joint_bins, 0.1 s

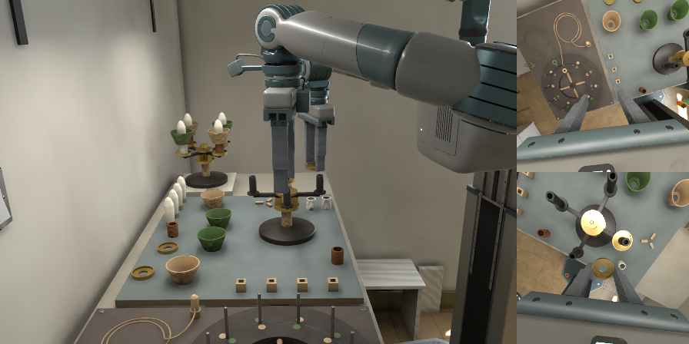R joints 105 30 -97 132 -80 82 -90, 423 -91 190, 0 0 -100, 17 -99 0, 51. L joints 105 49 -87 100 -78 102 -148, 595 300 294, 0 0 -100, -36 -93 0, 70. Torso joints 741. Base. Camera 760 1056 564, -15 -94 -31, -99 16 -3

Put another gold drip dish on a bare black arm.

129 120 129 121 130 128 137 81 128 128 128 128 128 128 128 140 128 128 128 128
